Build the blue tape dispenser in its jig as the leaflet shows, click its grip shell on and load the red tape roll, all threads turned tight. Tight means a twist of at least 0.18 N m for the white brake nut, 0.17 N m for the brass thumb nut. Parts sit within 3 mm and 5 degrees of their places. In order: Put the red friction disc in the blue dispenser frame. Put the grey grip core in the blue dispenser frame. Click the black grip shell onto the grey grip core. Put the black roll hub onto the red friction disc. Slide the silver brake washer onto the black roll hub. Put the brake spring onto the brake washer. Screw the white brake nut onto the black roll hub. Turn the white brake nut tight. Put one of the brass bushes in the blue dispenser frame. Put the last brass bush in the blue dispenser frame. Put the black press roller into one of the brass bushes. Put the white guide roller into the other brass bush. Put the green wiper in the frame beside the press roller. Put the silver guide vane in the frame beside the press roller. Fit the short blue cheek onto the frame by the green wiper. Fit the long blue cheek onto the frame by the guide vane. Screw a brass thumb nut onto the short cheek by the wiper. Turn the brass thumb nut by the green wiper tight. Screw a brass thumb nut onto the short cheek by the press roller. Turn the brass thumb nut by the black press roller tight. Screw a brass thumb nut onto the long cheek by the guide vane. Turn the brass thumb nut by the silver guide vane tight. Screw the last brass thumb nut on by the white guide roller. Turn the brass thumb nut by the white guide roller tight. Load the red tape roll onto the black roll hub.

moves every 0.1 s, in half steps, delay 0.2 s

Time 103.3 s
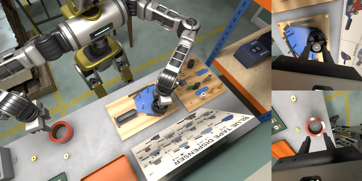C562 R402665297500600500464500593044e341629331 L525682328498600499533500406037e555630394

L500500500504384501500e500502502
L500500500504384501500
L500500500502386500500
L500500500502386500500e500500500
L500498500502384501500
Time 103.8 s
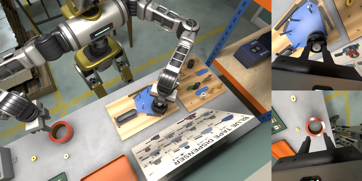C562 R402665297500600500464500593044e341629331 L525682328498600500599502487037e555631394

L500498500502384501500
L500500500504386501500
L500502500504386501500e500498500
L500502500502386500500
L500498500502384500500
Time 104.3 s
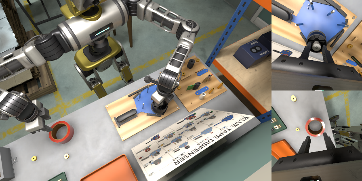C562 R402665297500600500464500593044e341629331 L525682328497600500557501582037e555632394

L500498500502384501500
L500500500502386501500
L500500500502386500500e500502500
L500500500502394500500
L500500500502434500500
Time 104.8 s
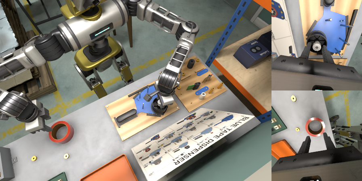C562 R402665297500600500464500593044e341629331 L525682328498600499452499588037e555633394

L500500500502476500500
L498500500500496500500
hold
hold
L500500500498550500483
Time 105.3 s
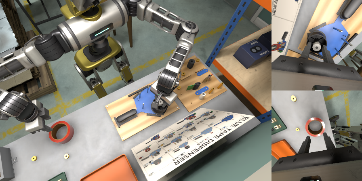C562 R402665297500600500464500593044e341629330 L525682328498600500428499569037e555634394

L500500500498598500500
L500500500498614500500e500492498
L500500500498616499500
L500500500498616499500
L500502500498616500494
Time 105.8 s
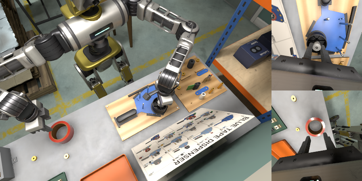C562 R402665297500600500464500593044e341629331 L525682328498600499501501600026e555633394

L500500500498614500500e502490501
L500500500498614499500
L500500500498616499500
L500500500498616500500
L500500500498614500500e500494498
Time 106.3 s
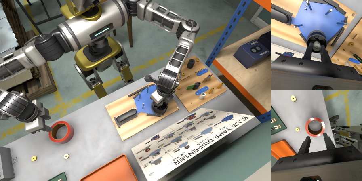C562 R402665297500600500464500593044e341629331 L525682328498600499590502544026e555631394

L500500500498614499500
L500502500496616499500
L500502500496616501500
L502502501498616499500e500494498
L502502501498616499500
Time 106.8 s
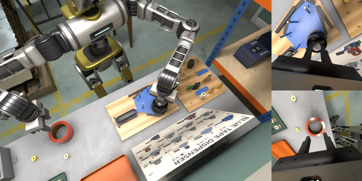C562 R402665297500600500464500593044e341629330 L524682328497600499580502440026e555631394

L502500500498614499500
L500500500498614500500
L500500500498616500500e500494498
L500500500498616499500
L500500500498614499500
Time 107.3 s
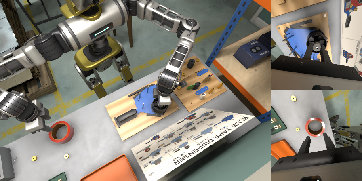C562 R402665297500600500464500593044e341629331 L525682328498600500493499400025e555630394

L500500500498614499500
L500500500498616500500e500494498
L500500500498616500500
L500500500496616501500
L500500500496608501500
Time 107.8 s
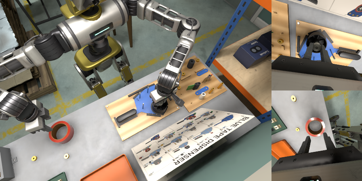C562 R402665297500600500464500593044e341629331 L525682328498600500404498472025e555629393

L500500500498566500500
L500500500500522500500
hold
hold
L500500502500450500512e503494503
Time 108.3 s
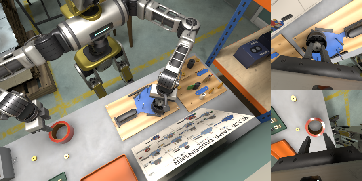C562 R402665297500600500464500593044e341629331 L524682328498600500403498523025e555629394

L500500502502402500500
L502500500502386501500
L500500498502386501500
L500500500504384499500e500496500
L500500500504384499500
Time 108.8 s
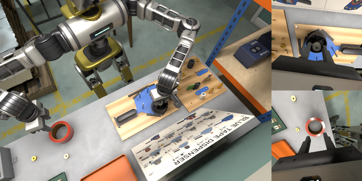C562 R402665297500600500464500593044e341629331 L525682328497600499411497455037e555629394

L500500500502386500500
L500500500502386501500
L500500500502384501500e500500500
L500500500502384500500
L500500500502386500500
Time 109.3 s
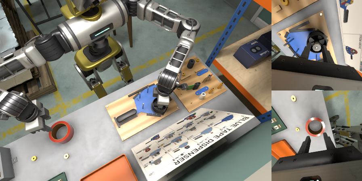C562 R402665297500600500464500593044e341629330 L525682328498600500511500401037e555630394

L500500500502386501500
L500500500502384501500e500500500
L500502500504384501500
L500500500502384501500
L500500500502386501500
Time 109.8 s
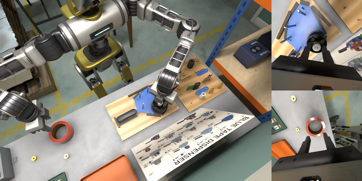C562 R402665297500600500464500593044e341629331 L525682328498600500594502465037e555630394

L500500500502386500500e500502500
L500500500504384499500
L500500500502384501500
L500500500502386501500e500500500
L500500500502386501500
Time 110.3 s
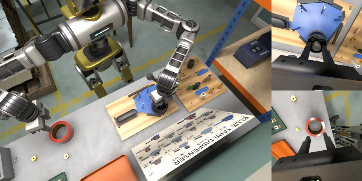C562 R402665297500600500464500593044e341629330 L525682328498600499573502568037e555632394

L498500500502384501500
L498502500502384501500
L500500500502384500500e500502500
L502498500504386499500
L500500500502394501500
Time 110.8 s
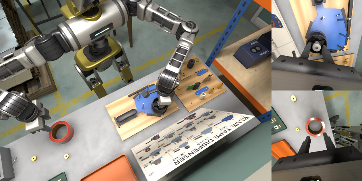C562 R402665297500600500464500593044e341629330 L525682328498600499472500596037e555633394

L500500500500434500500
L500500500500476500500
L500500500
hold
L500500500500510500483
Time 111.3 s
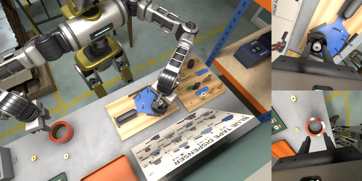C562 R402665297500600500464500593044e341629330 L525682328498600499428499569037e555634394

L500500500500550500500
L500500500498592499500e500492498
L500500500498612499500
L500500500498616500500
L500500500498616500500e502492501
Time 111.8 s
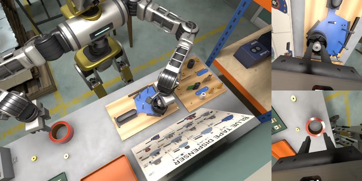C562 R402665297500600500464500593044e341629331 L525682328498600499478500598026e555633394

L500500500498616499500
L500500500498614499500
L500500500498614500500
L500500502498616500500e503490503
L500500502498616499500
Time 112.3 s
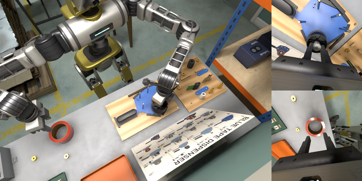C562 R402665297500600500464500593044e341629330 L525682327498600500577502563026e555632394

L500500502498616499500
L500500500498616499500
L500500500498614499500
L500500500498614500500e500494498
L500500500498616500500
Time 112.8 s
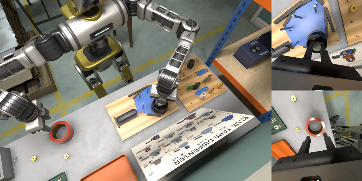C562 R402665297500600500464500593044e341629330 L525682328498600500595502469025e555631394

L500500500498616500500
L500500500498616500500e500496500
L500500500496616501500
L500500500498614500500
L500500500498614499500e500496498
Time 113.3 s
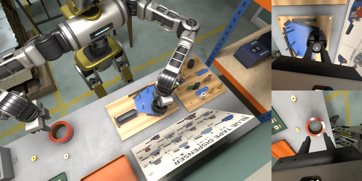C562 R402665297500600500464500593044e341629331 L525682328498600500504500400025e555630394

L500500500498616499500
L500500500498616500500
L500500500498616500500e500494500
L500500502498616500500
L500500502496614501500
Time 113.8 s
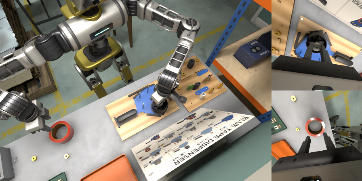C562 R402665297500600500464500593044e341629331 L525683327498600500413498451025e555629394

L500500502498606500500
L500500500498566500500
L500500500500524500500
L500500502500504500500
hold
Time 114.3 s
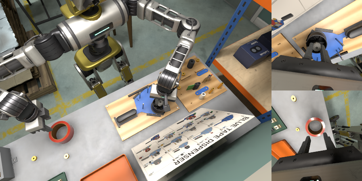C562 R402665297500600500464500593044e341629331 L525683327498600500403498523025e555629394

hold
L500500500500450500512e500496498
L500500500502402501500
L500500500502386501500
L500500500502384500500e500498498
L500500500502384500500
